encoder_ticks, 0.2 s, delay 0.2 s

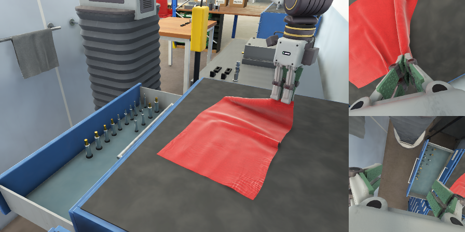R joints 118 13 -81 91 -61 104 -97, 424 76 626, 0 0 -100, 0 100 0, 112. L joints 92 82 -100 52 95 -82 37, 453 837 293, 1 2 -100, -92 38 0, 2. Torso joints 470. Camera 1079 810 565, -77 -35 -52, -42 91 1
3395,2200,1129,3079,1349,3232,946,112,3091,2984,907,2643,3126,1115,2472,2,470

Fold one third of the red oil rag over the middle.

3394,2201,1129,3085,1349,3230,950,112,3047,2893,870,2595,3133,1252,2401,1,472
